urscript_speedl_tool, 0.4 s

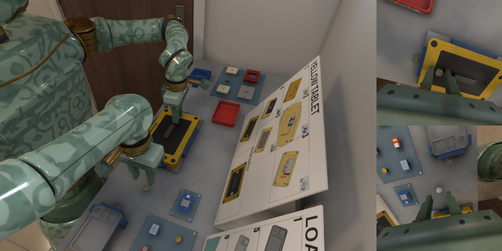R -115 498 324, 0 100 0, -93 0 37, 34. L -40 523 576, -2 100 -1, -27 -1 -96, 26. Camera 565, 0 70 71, 100 1 0

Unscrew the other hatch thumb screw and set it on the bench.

speedl(in_tool([0.000, 0.000, 0.000, 0.00, 0.00, 0.00]), a=5) # right
rq_move(177) # right
speedl(in_tool([0.000, -0.001, 0.001, 0.01, -0.01, 2.25]), a=5) # left
rq_move(195) # left
